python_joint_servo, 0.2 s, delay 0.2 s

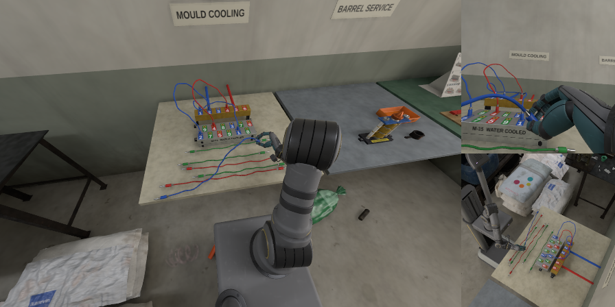R joints 5 22 -28 135 -55 -75 70, 483 -55 155, 54 64 -55, 83 -28 48, 8, tips 11 26 104, 21 47 105, 5 46 105. Torso joints 559. Base. Head -9 52. Camera 13 146 675, 62 -9 -78, -15 -99 0
arm.servo_j([0.096, 0.389, -0.489, 2.358, -0.963, -1.303, 1.227])
arm.gripper.move(0.008)
arm.move_thumb(0.011, 0.026, 0.104)
arm.move_index(0.021, 0.047, 0.105)
arm.move_middle(0.005, 0.046, 0.105)
torso.move(0.559)
base.move(0.000, 0.000, 0.000)
head.move(-0.149, 0.899)

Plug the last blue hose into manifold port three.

arm.servo_j([-0.081, 0.380, -0.235, 2.417, -0.361, -1.224, 1.242])
arm.gripper.move(0.000)
arm.move_thumb(0.016, 0.051, 0.094)
arm.move_index(0.018, 0.037, 0.101)
arm.move_middle(0.005, 0.037, 0.099)
